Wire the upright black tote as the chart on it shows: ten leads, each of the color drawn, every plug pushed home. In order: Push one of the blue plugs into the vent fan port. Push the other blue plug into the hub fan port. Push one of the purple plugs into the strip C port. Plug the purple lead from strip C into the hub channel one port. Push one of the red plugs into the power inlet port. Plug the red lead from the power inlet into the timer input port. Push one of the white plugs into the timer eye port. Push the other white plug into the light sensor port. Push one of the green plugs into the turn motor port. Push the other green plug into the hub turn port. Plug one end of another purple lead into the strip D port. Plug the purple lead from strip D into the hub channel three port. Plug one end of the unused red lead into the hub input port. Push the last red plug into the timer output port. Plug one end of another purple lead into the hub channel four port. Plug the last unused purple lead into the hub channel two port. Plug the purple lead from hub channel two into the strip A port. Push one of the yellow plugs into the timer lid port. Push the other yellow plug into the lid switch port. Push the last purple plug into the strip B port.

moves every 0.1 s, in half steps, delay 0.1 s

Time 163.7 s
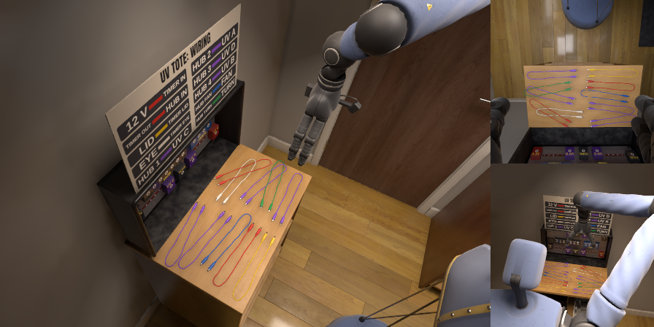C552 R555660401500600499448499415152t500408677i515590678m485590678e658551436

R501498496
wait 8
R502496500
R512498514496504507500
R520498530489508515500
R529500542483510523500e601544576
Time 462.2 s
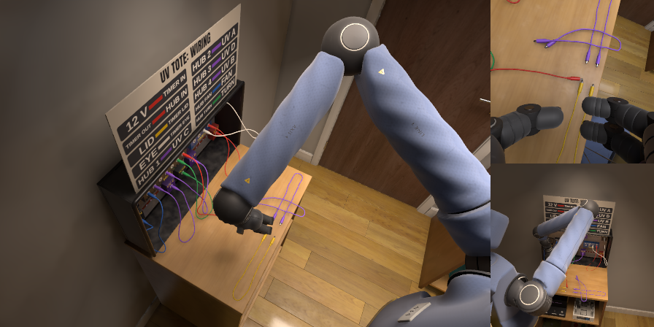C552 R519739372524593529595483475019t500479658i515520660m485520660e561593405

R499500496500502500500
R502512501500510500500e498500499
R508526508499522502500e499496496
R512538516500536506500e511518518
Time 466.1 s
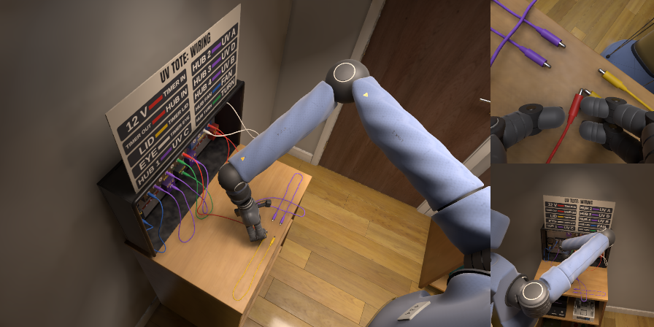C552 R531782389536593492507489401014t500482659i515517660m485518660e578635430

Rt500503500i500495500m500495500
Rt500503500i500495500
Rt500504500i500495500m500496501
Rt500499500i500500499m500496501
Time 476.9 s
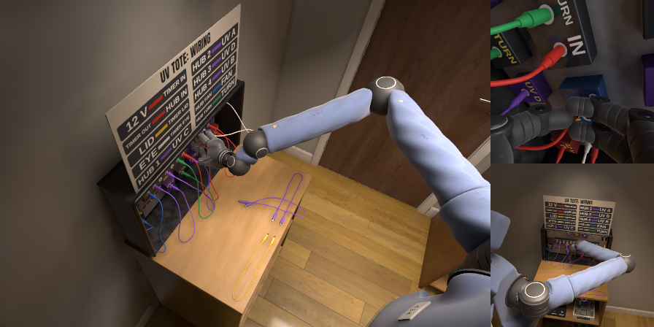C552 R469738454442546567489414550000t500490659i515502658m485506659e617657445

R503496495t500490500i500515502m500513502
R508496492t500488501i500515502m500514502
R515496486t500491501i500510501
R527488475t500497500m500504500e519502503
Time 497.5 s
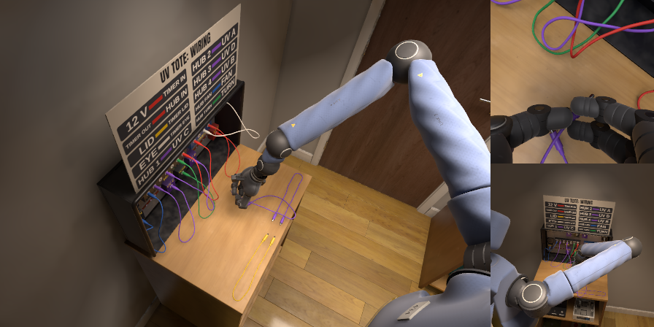C552 R508771418464593508492488599000t500489658i515507658m485505660e620625443

R494446485500500502500e509468496
R493420481503500503500e515454492
R494402477503498505500e522448490
R491388473502498508500t500505497i500499500m500495498e533442490
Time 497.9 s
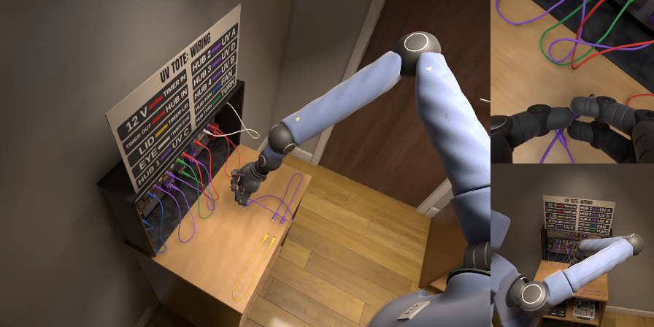C552 R507758416462592509492487599000t500489658i515507658m485505660e622618442

R489382472502498508500t500506496i500498499m500494497e532444488
R490382469502498510500t500507496i500497499m500493497e535444485
R487382466503496512500t500508495i500497498m500492496e535444483
R486384460505496511500t500509495i500497499m500491496
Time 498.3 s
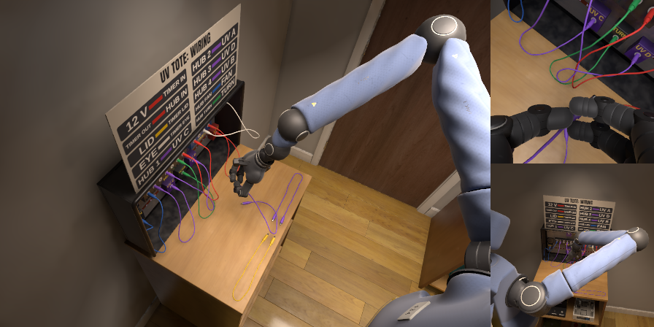C552 R505733410455589510491484598000t500490658i515505658m485505660e629605439

R483386455505496511500t500510494i500497498m500490495
R480390451503498512500i500497499
R479390450503498514500i500497499e519450479
R481388447505496513500m500489495e518446475
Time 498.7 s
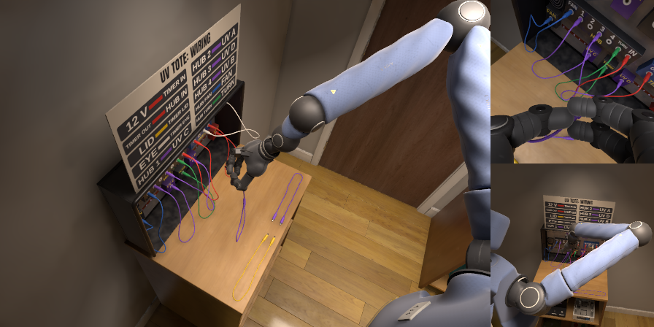C552 R501709401447584512491480598000t500490659i515504657m485506660e635593435

R481388447505496513500t500508495i500499500m500491496e518448475
R481390447503498514500e517452475
R481390449503498512500m500491496e516452473
R481388449504498509500t500506496i500501500m500493497e513450470
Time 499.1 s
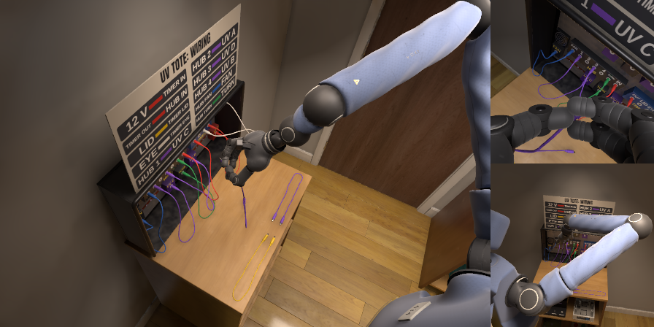C552 R497685390438578513491476597000t500490659i515504658m485505660e637580428

R481392449504498509500e510450467
R479390448504498509500t500505497i500501501e510448465
R479392450502498508500i500501501m500494498e510450465
R482400453t500504498m500495498e508454465
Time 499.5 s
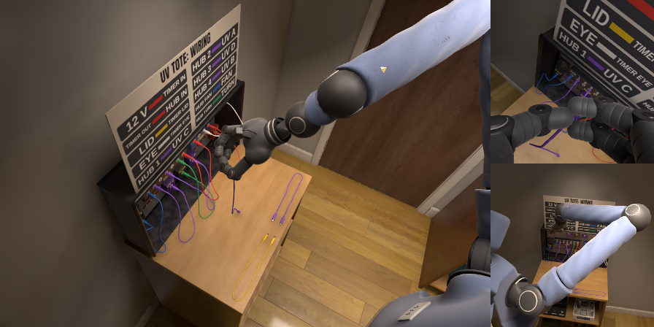C552 R492662380433573515491473596000t500490659i515505658m485505661e638567420

R485414458e503462470
R488436470e503474479
R491458482
R495480489
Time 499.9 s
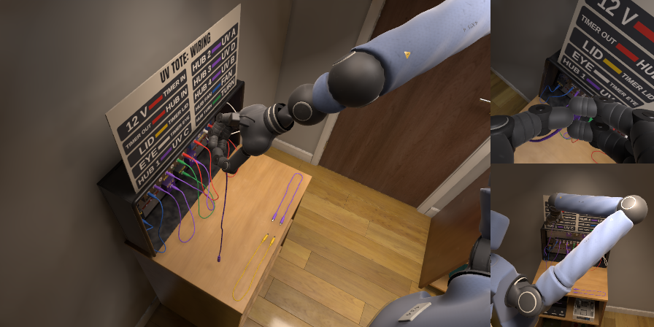C552 R490646373432572514491473596000t500490660i515505659m485505661e639558413

hold
hold
hold
hold
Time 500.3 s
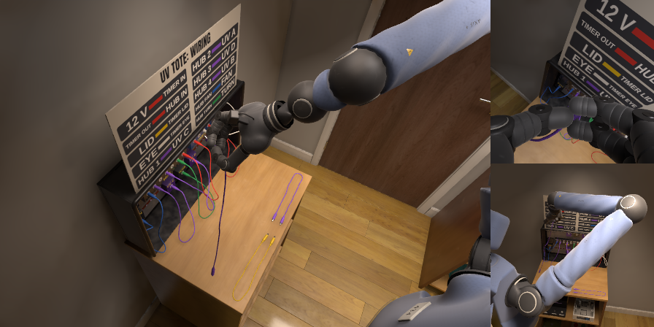C552 R489644373432572514491473596000t500490660i515505659m485505661e639556411

hold
hold
R501500496
R501520496502500501500
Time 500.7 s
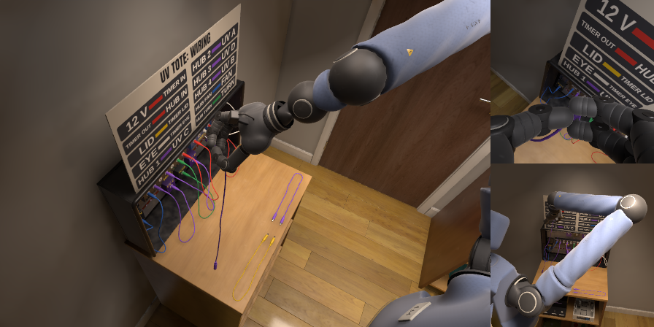C552 R489644373432572514491473596000t500490660i515505659m485505661e639556411

R499546496504500499500
R497574497509500496500e459514508
R497592497517498494500e440508500
R494606501522498490500t500504497e418508494
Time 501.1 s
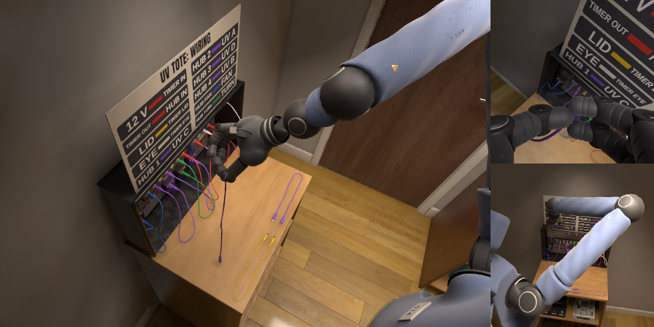C552 R489657373433572518490468594000t500490660i515505659m485505661e633558413

R492612510526498487500e401512490
R486610526532500486500e391516486
R483604539533500484500e386520481
R479600547533498482500e383524476
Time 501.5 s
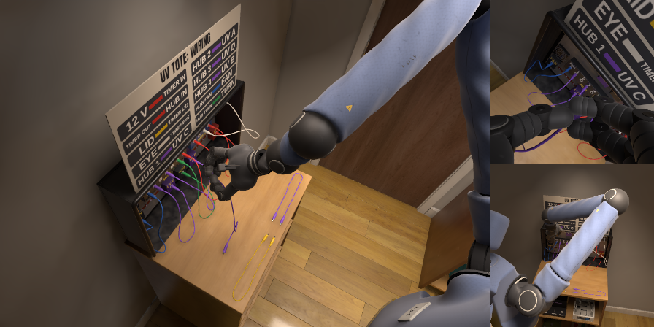C552 R487681378440574531485451586000t500490660i515505659m485505661e612560410

R477598549534498479500
R477598549534500479500
R477598549533500477500
R478596551531500476500e379554460
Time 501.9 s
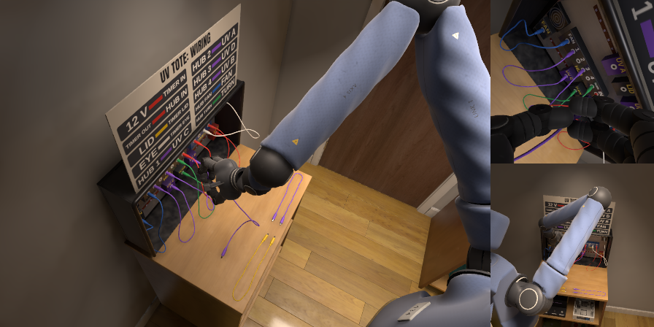C552 R482703389450573547475436573000t500490660i515505659m485505661e587566404

R476596551529500476500e383562459
R468592555528500479500e392570465
R460586562526500479500e402576471
R447574569522500480500
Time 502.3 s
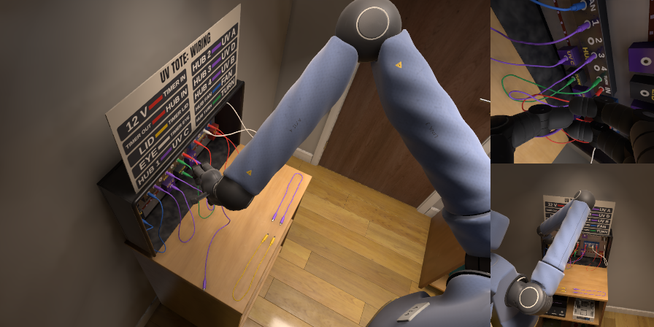C552 R476724402462569561463428558000t500490660i515505659m485505661e563578395

R438560575518500483500
R437546571510500489500
R444536564
R457526550502500500500
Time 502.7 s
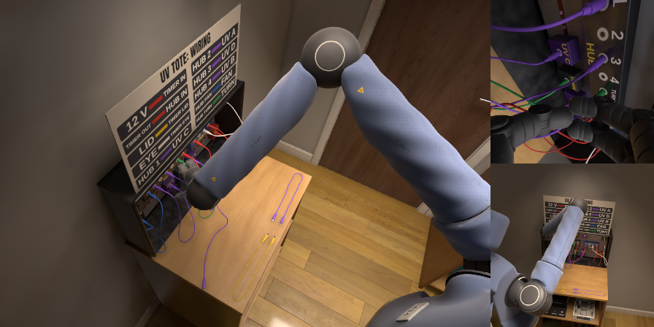C552 R463737418469566568455427551000t500490660i515505659m485505661e549593393

R469516532
R483506515
R495498503500500502500
hold
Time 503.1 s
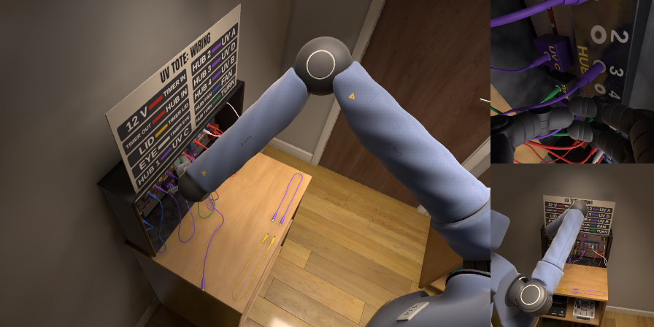C552 R458741424469566569455427551000t500490660i515505659m485505661e547599394

hold
hold
R498500499
R494502501
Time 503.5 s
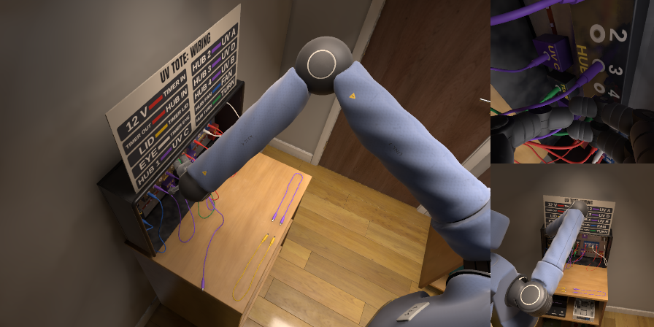C552 R458741424469566569455426551000t500490660i515505659m485505661e547599394

R494500501
R494498501
R494498501
R492498502
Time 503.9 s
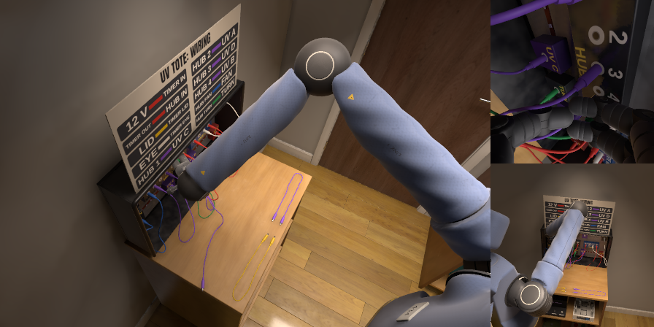C552 R457742425469566569455426551000t500490660i515505659m485505661e547600394

R492496500
R492496500
R492498502
R492498502
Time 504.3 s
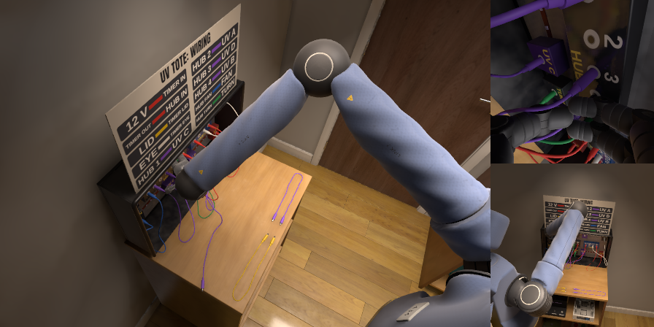C552 R455741426469566569455426551000t500489660i515505658m485505661e546601394

R501496498
hold
hold
hold
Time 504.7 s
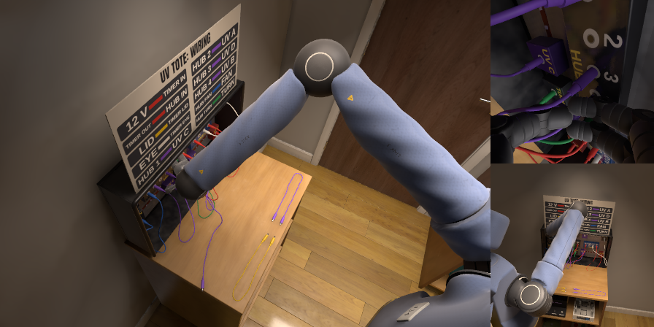C552 R455741426469566569455426550000t500489660i515504658m485505661e546601394

hold
hold
R500498500
R500500502500502498500
R496498501
